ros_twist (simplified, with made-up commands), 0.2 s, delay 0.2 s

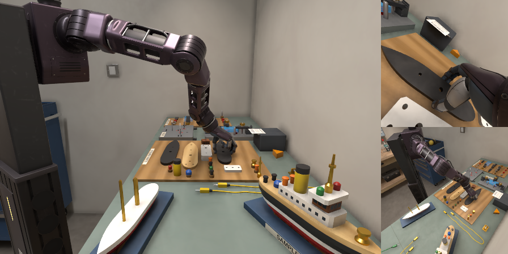R 456 -418 23, 8 4 -100, 56 -83 2, 50, tips 13 8 105, 20 70 105, 5 70 105, -8 34 54, -18 33 49. Base. Camera -312 -830 357, 77 58 -26, 60 -80 -1

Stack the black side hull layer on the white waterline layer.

twist: {linear: {x: -0.010, y: -0.001, z: 0.096}, angular: {x: 0.00, y: 0.00, z: 0.02}}
gripper: {position: 0.034}
thumb: {thumb_x: -0.001, thumb_y: 0.006, thumb_z: -0.005}
index: {index_x: 0.000, index_y: -0.007, index_z: -0.003}
middle: {middle_x: 0.000, middle_y: -0.006, middle_z: 0.000}
ring: {ring_x: 0.000, ring_y: 0.000, ring_z: -0.007}
little: {little_x: -0.002, little_y: 0.000, little_z: -0.007}
cmd_vel: {linear: {x: 0.000, y: 0.000}, angular: {z: 0.00}}
